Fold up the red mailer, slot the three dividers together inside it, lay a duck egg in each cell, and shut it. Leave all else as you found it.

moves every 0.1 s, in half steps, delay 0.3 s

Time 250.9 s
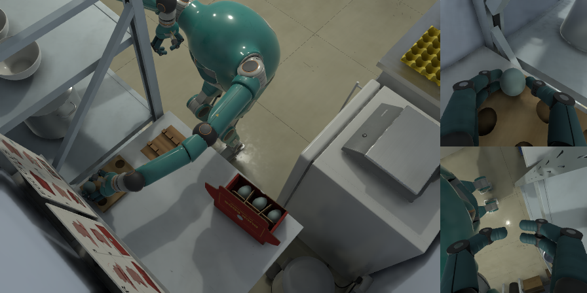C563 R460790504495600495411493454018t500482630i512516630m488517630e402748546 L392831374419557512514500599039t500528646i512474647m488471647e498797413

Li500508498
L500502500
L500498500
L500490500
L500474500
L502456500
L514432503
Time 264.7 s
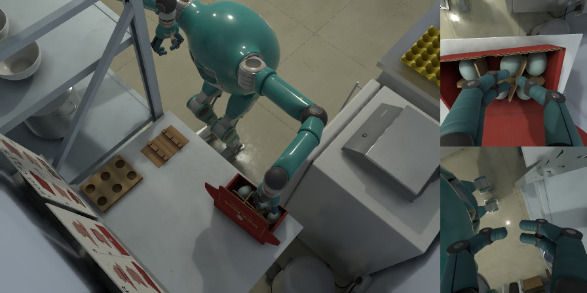C563 R459790504495600495411494454018t500482630i512516630m488517630e402748546 L552821354498600496561498421012t500514645i512485646m488486646e593775418

L480500505505588492500
L480502503505588492500
L480504503505590492500
L482504503504576494500
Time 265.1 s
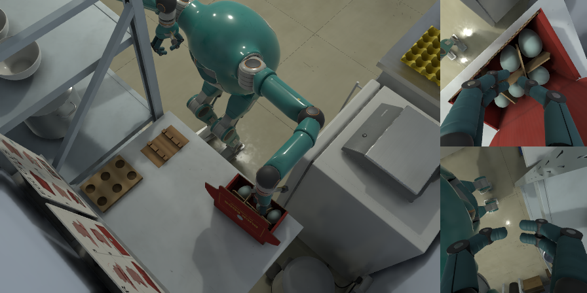C563 R459790504495600495411494454018t500482630i512516630m488517630e402748546 L548820355503600497500497400013t500515645i512486646m488486646e589774416

L486502503502554496500
L494502502502530496500
L498500502
hold
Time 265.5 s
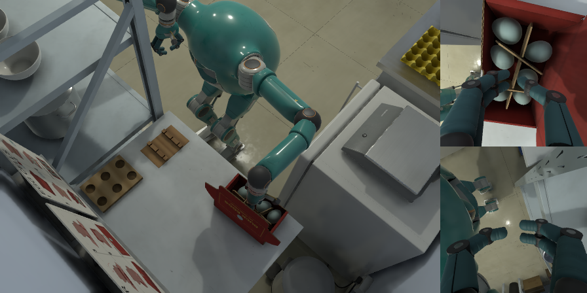C563 R459790504495600495411494454018t500482630i512516630m488517630e402748546 L543820356506600498442502419013t500515645i512486646m488486646e586774414

L500500500
hold
hold
L498504504485494519500
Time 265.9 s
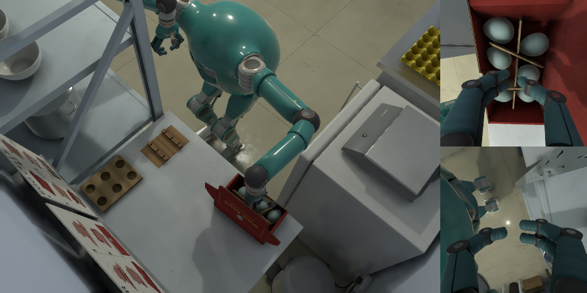C563 R459790504495600495411494454018t500482630i512516630m488517630e402748546 L542820356508600498431504427013t500515645i512486646m488486646e585774414

L497510508472490536500
L503514510469492540500
L502518506476496532500
L500520502485498521500
L498520498493500510500
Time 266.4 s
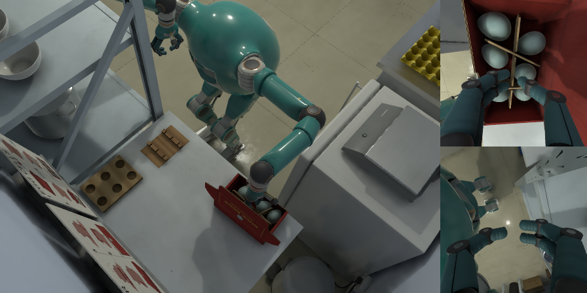C563 R459790504495600495411494454018t500482630i512516630m488517630e402748546 L542822356495599488435488425013t500515645i512486646m488486646e593774419

hold
L498504498
L496504496
L496504496t500501501
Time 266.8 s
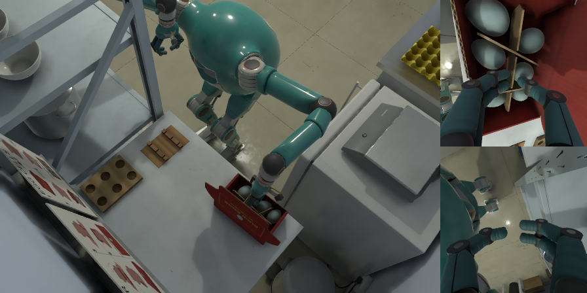C563 R459790504495600495411494454018t500482630i512516630m488517630e402748546 L541825357479595475440468427013t500515645i512486646m488486646e602776428

L496504496
L498504496
L498504496
L498504494
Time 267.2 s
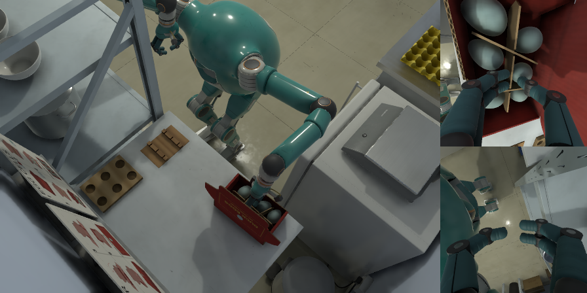C563 R459790504495600495411494454018t500482630i512516630m488517630e402748546 L541826356479594475440467427012t500515645i512486646m488486646e602776427

L496506494
L496504496
L500498500
L504490502500500498500m500501500
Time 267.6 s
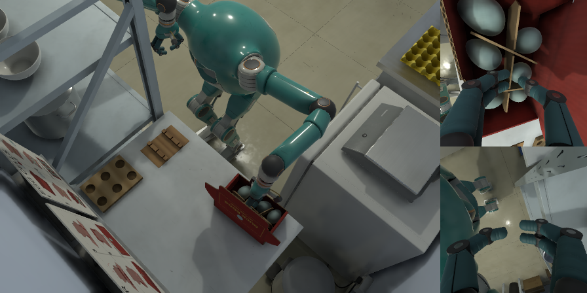C563 R459790504495600495411494454018t500482630i512516630m488517630e402748546 L540826356479594475440467427014t500516646i512486646m488485647e601776427

L508478503498500494500
L510470501495500490500e498506496
L514478493493500486500e496506494
L521492485491500483500e494500494
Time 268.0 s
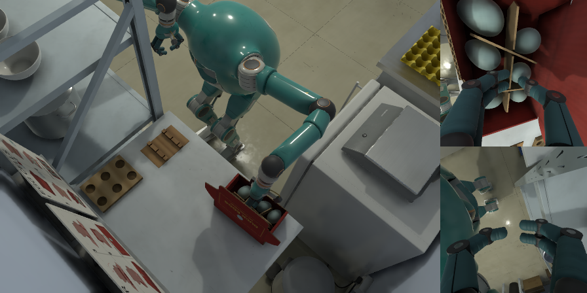C563 R459790504495600495411494454018t500482630i512516630m488517630e402748546 L540825355479595475440468427014t500516646i512486646m488485647e601775427

L532502478489498479500e496494498
L540502473486498473500
L542502469484498471500
L542502469484498471500
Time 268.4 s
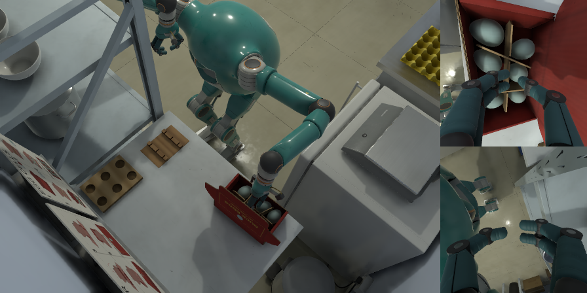C563 R459790504495600495411494454018t500482630i512516630m488517630e402748546 L544820354489595470437470429013t500516646i512486646m488486647e601776426

L534502476487498477500
L521500485491500485500
L511500493495500492500
hold
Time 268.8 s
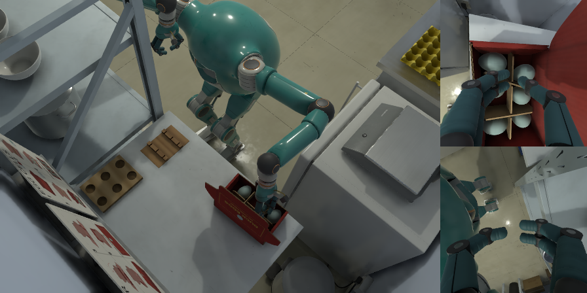C563 R459790504495600495411494454018t500482630i512516630m488517630e402748546 L553821347508591460432476431013t500516646i512486646m488486647e599774425

hold
hold
L498510502
L496520502
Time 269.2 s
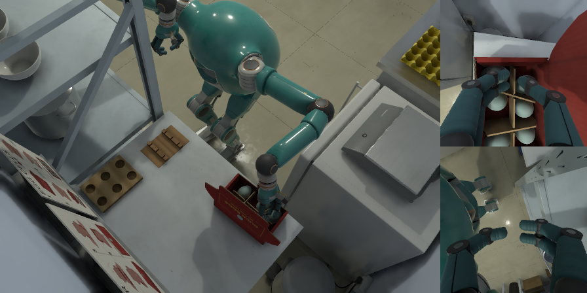C563 R459790504495600495411494454018t500482630i512516630m488517630e402748546 L557821345515589456430478432013t500516646i512486646m488486647e599774425

L496522502
L498520502
L498512504
L496508506502500500500
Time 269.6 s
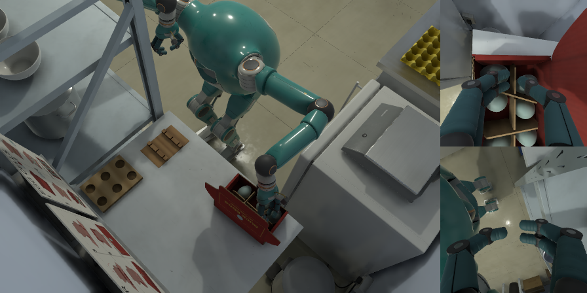C563 R459790504495600495411494454018t500482630i512516630m488517630e402748546 L556824345515589456430478432013t500516646i512486646m488486647e599774425

L496506506m500497501
L496506506
L496506506m500496501
L494506506m500495501
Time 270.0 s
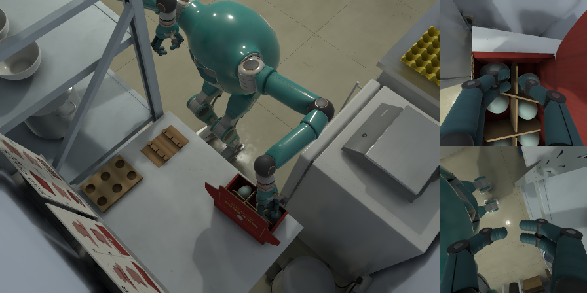C563 R460790504495600495411493454018t500482630i512516630m488517630e402748546 L556825346515589457430478432012t500516646i512486646m488488646e599774425

L496506506500498500500m500495502
L496504506
L496502506m500497501
L498500506500500498500
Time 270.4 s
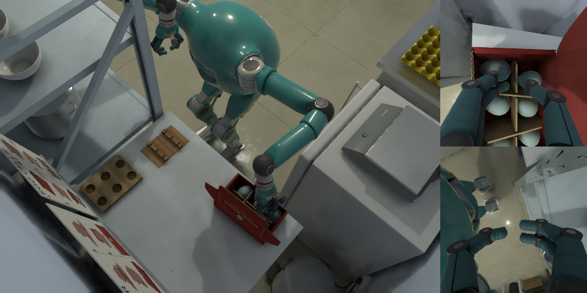C563 R459790504495600495411494454018t500482630i512516630m488517630e402748546 L555825347515589457430479431013t500516646i512486646m488486646e599774425

L498500506
L498502504m500499500
L498502502
hold
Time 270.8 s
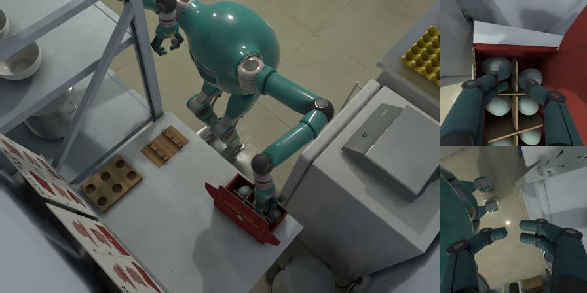C563 R459790504495600495411494454018t500482630i512516630m488517630e402748546 L554826348516589457431479431014t500516646i512486646m488484647e599774425

Lm500500501
Lm500501500
hold
hold
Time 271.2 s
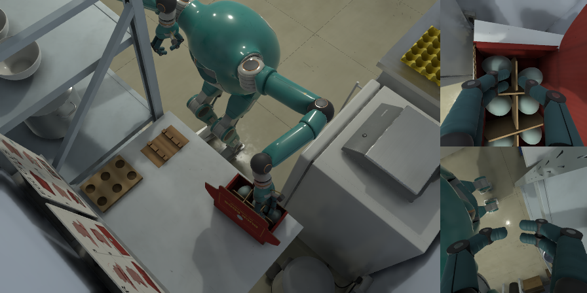C563 R459790504495600495411494454018t500482630i512516630m488517630e402748546 L554826349516589457431480431014t500516646i512486646m488484647e599774425

hold
L500492498t500508499i500492500m500492499
L502482494t500516500i500483501m500481499
L502472496t500519500i500480500m500478499
L500464500502504500500m500486500
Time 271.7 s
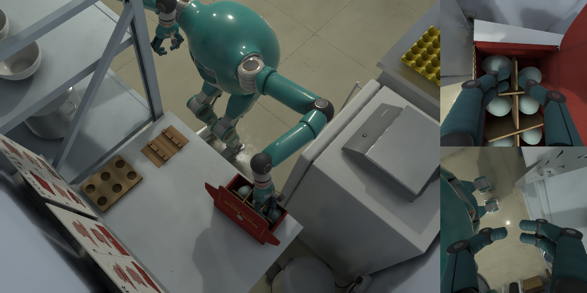C563 R459790504495600495411494454018t500482630i512516630m488517630e402748546 L554826349516589457431480431014t500516646i512486646m488485647e599774425

L495470508510522495500e496506494
L489480515519542487500i500497500m500499500
L487490519527560484500
L487498521529570482500
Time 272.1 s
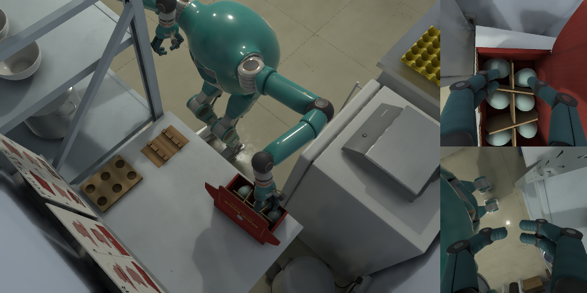C563 R459790504495600495411494454018t500482630i512516630m488517630e402748546 L554820348516589458430480432051t500534646i512467647m488465646e599773425

L485502521529574486500
L485504521529576488500
L487506521527578492500
L487508521524578494500
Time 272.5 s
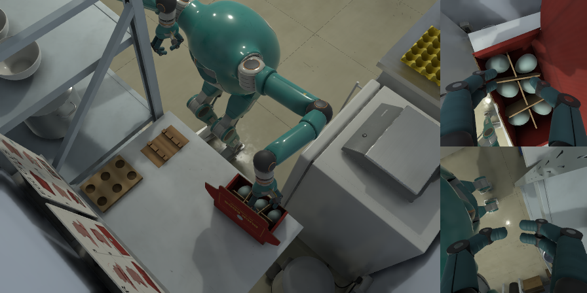C563 R459790504495600495411494454018t500482630i512516630m488517630e402748546 L551818352511594469407498464055t500536646i512464647m488464646e597774423

L487510519522580497500e491506489
L487510519522576501500e491508489
L489508515516560503500
L493506510510540503500
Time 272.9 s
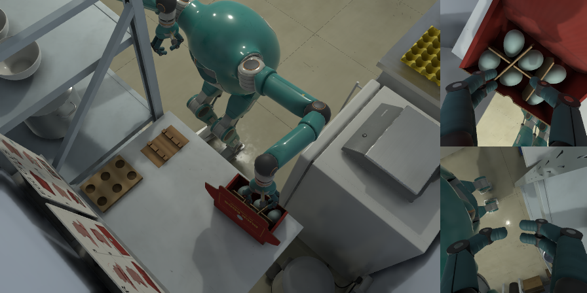C563 R459790504495600495411494454018t500482630i512516630m488517630e402748546 L548819357504599484402507521055t500536646i512464647m488464646e595773421

L498502504506520500500
hold
hold
hold
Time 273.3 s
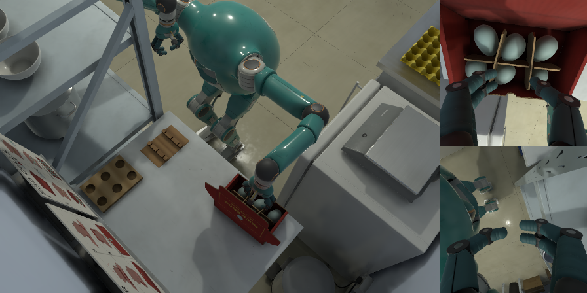C563 R459790504495600495411494454018t500482630i512516630m488517630e402748546 L546821361498600496421501562055t500536646i512464647m488464646e594774420

hold
L499506492494500502500t500502500i500499500m500499500
L497512486488500503500
L497514488488500505500
L499514492490500505500i500499500
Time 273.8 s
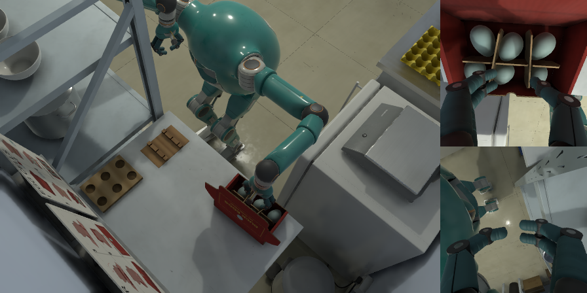C563 R459790504495600495411494454018t500482630i512516630m488517630e402748546 L545821361498600498423500564055t500536646i512464647m488464646e594774420

L500514494
L500512498
L500508500
hold
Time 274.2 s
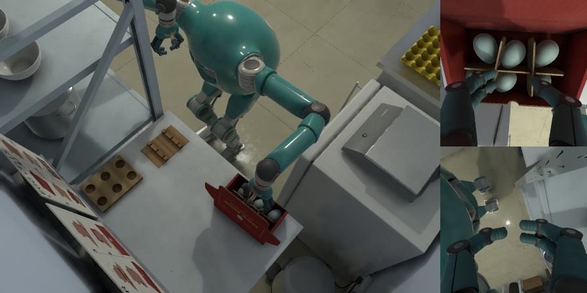C563 R459790504495600495411494454018t500482630i512516630m488517630e402748546 L545824358495599489423503564057t500538646i512464647m488464646e596774421

Lt500501500m500499501
hold
Lm500498501
hold
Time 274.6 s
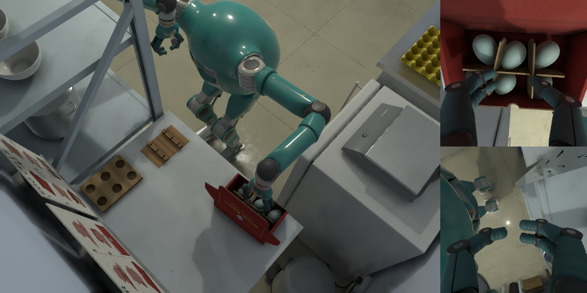C563 R459790504495600495411494454018t500482630i512516630m488517630e402748546 L545824358494599488423503564057t500537645i512463646m488464646e596774422

L500508498t500502500
L498508496
L496506496m500497500
L496506494
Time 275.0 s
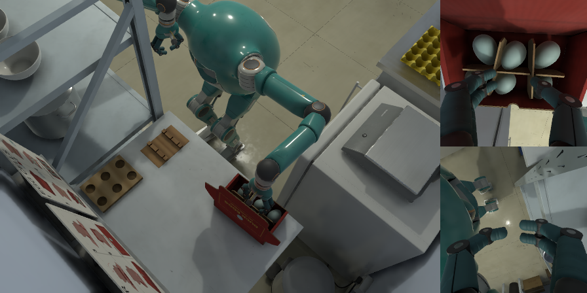C563 R459790504495600495411494454018t500482630i512516630m488517630e402748546 L545824358494599488423503564057t500537645i512463646m488464647e596775422

L496506494
hold
L496506496t500501501
L496506496
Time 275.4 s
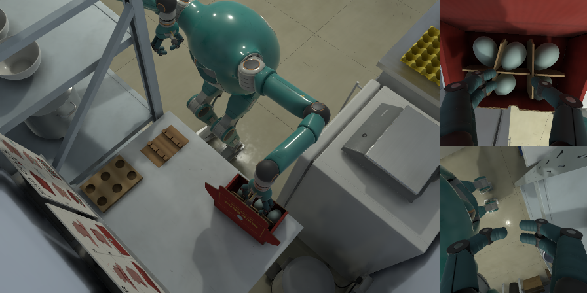C563 R459790504495600495411494454018t500482630i512516630m488517630e402748546 L544825357495599488423503564058t500538645i512463646m488463647e595774421

L496506496
L498506496m500498500
Li500501501
Lm500499500
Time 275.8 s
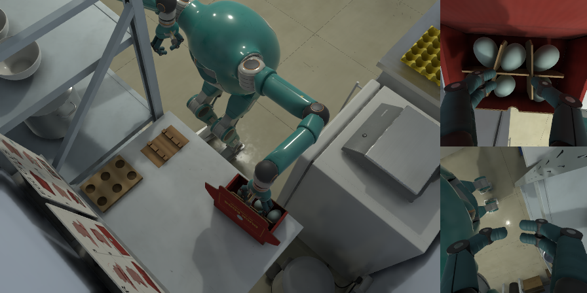C563 R459790504495600495411494454018t500482630i512516630m488517630e402748546 L543825357495599488423503564059t500538646i512463646m488463647e595774420

hold
Lm500499500
Lt500499500m500501500
hold
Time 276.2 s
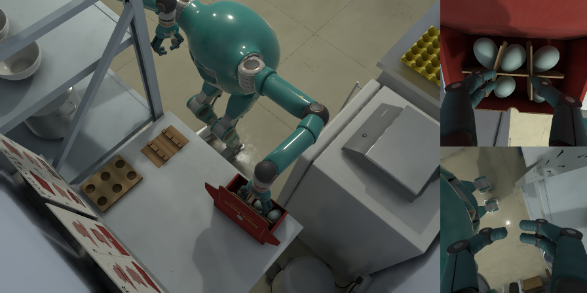C563 R459790504495600495411494454018t500482630i512516630m488517630e402748546 L543825356495599488423504564059t500539646i512463647m488463647e594774420

hold
Lt500499499
hold
Lt500499499
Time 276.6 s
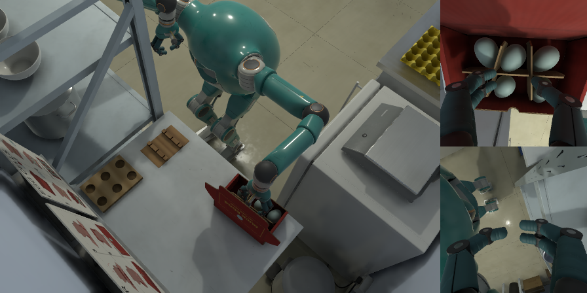C563 R459790504495600495411494454018t500482630i512516630m488517630e402748546 L543825356495599488423504564059t500539646i512463647m488463647e594774420

L500504500t500499500
L500496500
L502488500504502500500
L516486503518516501500
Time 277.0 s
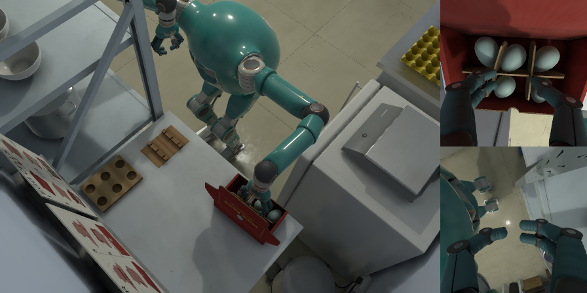C563 R459790504495600495411494454018t500482630i512516630m488517630e402748546 L543825356495599488423504564058t500538645i512463647m488463647e594774420

L530490506532530504500i500500499
L532498504532536508500
L528504500523532512500
L518512499513520509500
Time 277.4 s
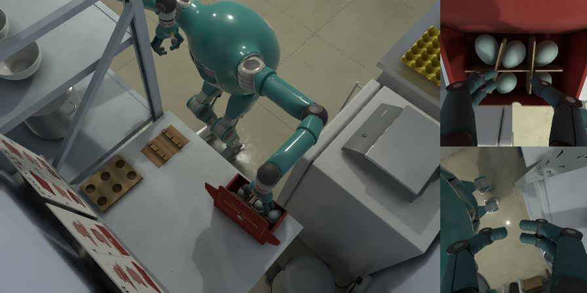C563 R459790504495600495411494454018t500482630i512516630m488517630e402748546 L546822357494600497428497570057t500538645i512463647m488463647e593774419

L508520501506508504500
L498516502502500502500
L496508504500496500500
L494502504500492500500
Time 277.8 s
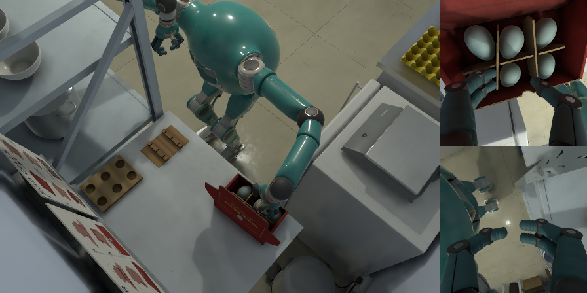C563 R460790504495600495411493454018t500482630i512516630m488517630e402748546 L551824358488598514443482580057t500538645i512464646m488463647e590774416

L494500502500490500500
L494500502500490500500
L494500502500490500500
L494500502500490500500i500500501
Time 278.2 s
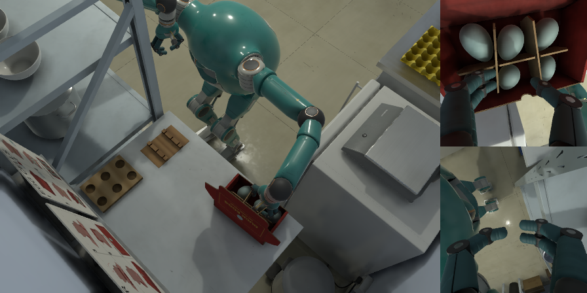C563 R459790504495600495411494454018t500482630i512516630m488517630e402748546 L550826358487598514441481578058t500538645i512463646m488463647e590774417

L494500502500490500500
L494500502500490500500
L494500502500490500500
L494500502500490500500i500501500
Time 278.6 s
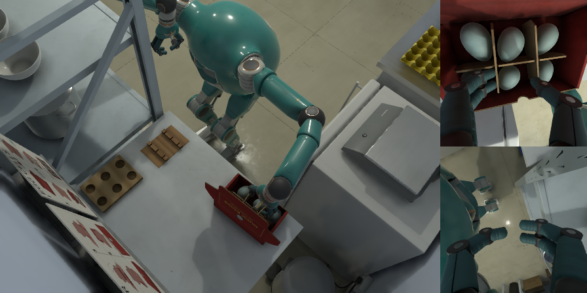C563 R459790504495600495411494454018t500482630i512516630m488517630e402748546 L548826358486598513435481573058t500538645i512462647m488463647e590774417

L494502502500490500500
L494502502500490500500
L494500502500490500500i500502499
L494500502500490500500
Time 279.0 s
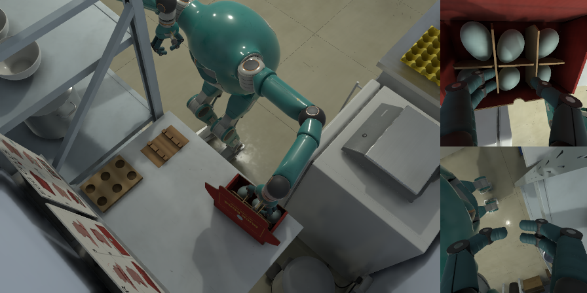C563 R459790504495600495411494454018t500482630i512516630m488517630e402748546 L547826359486598512429481568058t500538645i512462647m488463647e591774417

L496500502500492502500
hold
L498500500500498500500
L500496498
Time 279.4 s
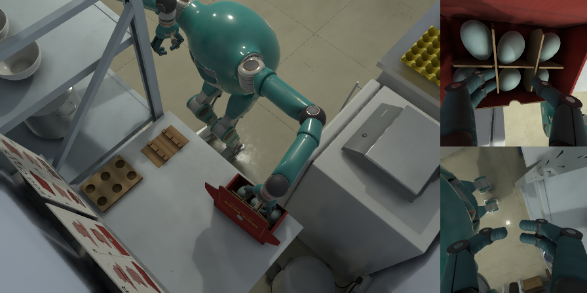C563 R459790504495600495411494454018t500482630i512516630m488517630e402748546 L546826359485598511424481563058t500538645i512463646m488463647e591774418

L502488496500500498500
L502476500495502492500
L500468506487504487500i500500501
L499468512481506489500
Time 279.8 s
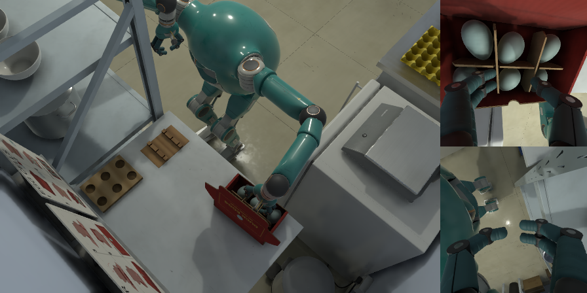C563 R459790504495600495411494454018t500482630i512516630m488517630e402748546 L546825359484598510423481562058t500538645i512463646m488463647e591774418

L499474516478506495500e529506522
L501484512484504499500
hold
hold
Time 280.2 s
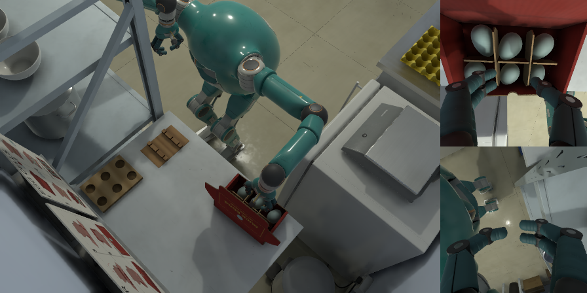C563 R459790504495600495411494454018t500482630i512516630m488517630e402748546 L546819360492600500425494565058t500538645i512463647m488463647e593774419

Li500500499
hold
hold
hold
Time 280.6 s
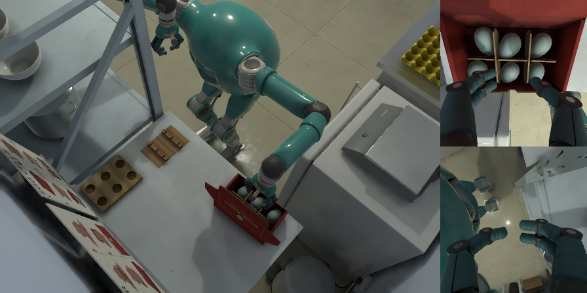C563 R459790504495600495411494454018t500482630i512516630m488517630e402748546 L546817361492600495425497567058t500538645i512463647m488463647e596775422

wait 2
L506476502498506500500t500492500i500508500m500508500
L510450503494518502500t500488500i500512500m500512500
L512426503484542505500t500488500i500512500m500512500
L510410501476566504500t500499500i500501500m500501500
L506404494470576502500t500496499i500503499m500504499
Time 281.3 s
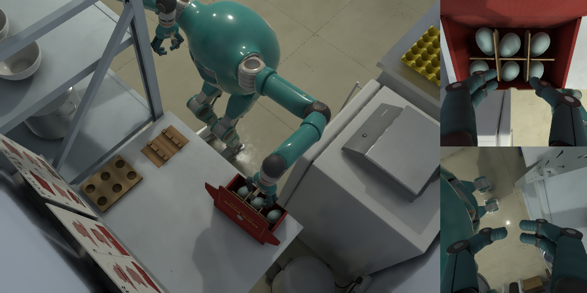C563 R459790504495600495411494454018t500482630i512516630m488517630e402748546 L547814361491599495428498569050t500534645i512467646m488467647e596774422

L503406484466578500500t500497500i500503500m500504500
L502410472464578496500t500496500
L500416466464574494500t500497501i500504501m500504501
L500436470470558494500t500499500i500501500m500501500
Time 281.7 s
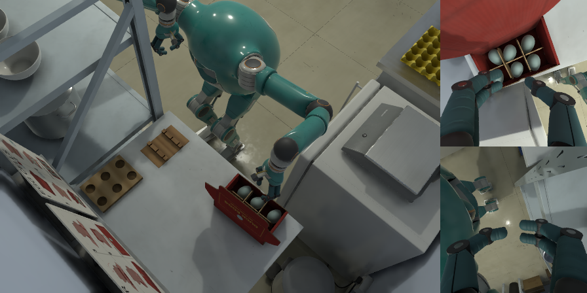C563 R460790504495600495411494454018t500482630i512516630m488517630e402748546 L548795360483597482468512594035t500526645i512474646m488474646e598774423

L501460478480538495500t500495499i500503499m500504499
L501480488490518495500t500499500i500501500m500501500
L500494496496506498500
hold
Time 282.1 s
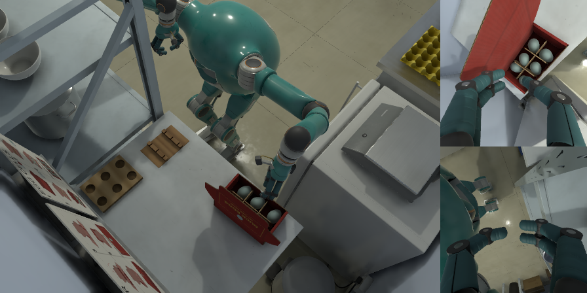C563 R459790504495600495411494454018t500482630i512516630m488517630e402748546 L548778354474592470515534593028t500523645i512478646m488478647e594772421

hold
hold
L496500500
L494500502 B500502501
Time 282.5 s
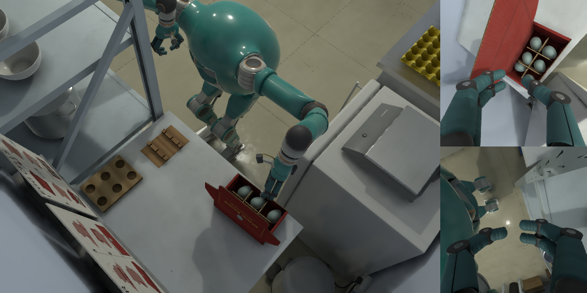C563 R459790504495600495411494454018t500482630i512516630m488517630e402748546 L548777353474591469521537591026t500522645i512478646m488479647e593772420

L492500503 B499503501
L492502501 B499504502
L488500505 B499504503
L482500507500502500500 B499505503
L478500507 B499506503
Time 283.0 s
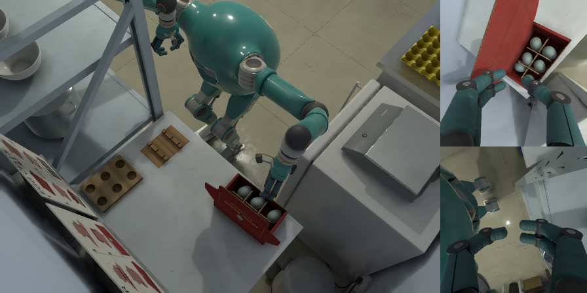C563 R460790504495600495412494454018t500482630i512516630m488517630e402748546 L548777353474591469520537591026t500522645i512478647m488479647e593772419

L478500507 B499507504
L475500508500502500500 B499508505
L473500510 B498509505
L471500510500502502500 B498510505
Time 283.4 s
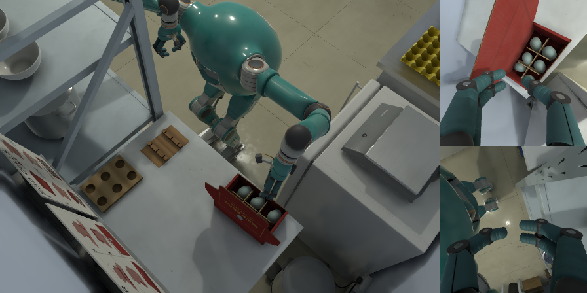C563 R462790502495600495412494453018t500482630i512516630m488517630e404748543 L548777353474591469521537591026t500522645i512478647m488479647e595772418

L469500510500502502500 B498511505
L465500512500504500500 B498512506
L461500513 B498512507
L461500513500502500500 B498513507
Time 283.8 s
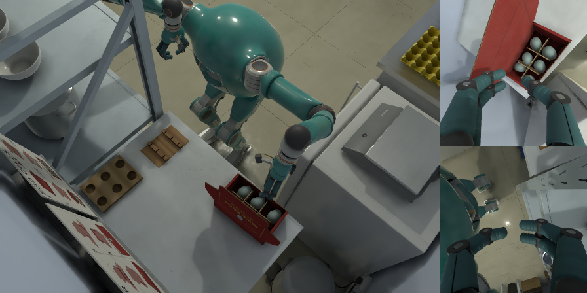C563 R466790499495600495413494452018t500482630i512516630m488517630e407748539 L548777353474591468520537591026t500522645i512478647m488479647e599771416

L459500513500504500500 B497513507
L457500515 B497514508
L455500517500504500500 B497515508
L455500515 B498515508
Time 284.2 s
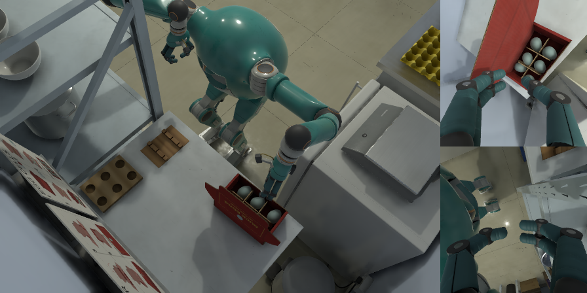C563 R471790494495600495414494450018t500482630i512516630m488517630e411748533 L547777353474591468520537591026t500522645i512478647m488479647e603771413

L453500515500504500500 B497515508
L451500517 B497516509
L451500519500504500500 B497517509
L451500517500504502500 B497517509
